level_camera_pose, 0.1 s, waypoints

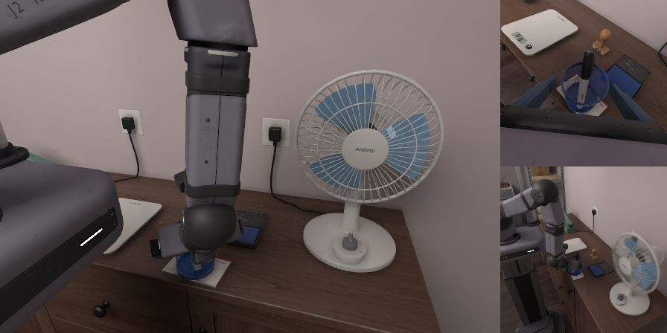R -126 396 499, -26 68 68, 93 -1 36, 125. Camera 452, -1 40 92, 100 1 0
R468599375474568568593499536125

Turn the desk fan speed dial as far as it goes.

R468599375475569568593499536125
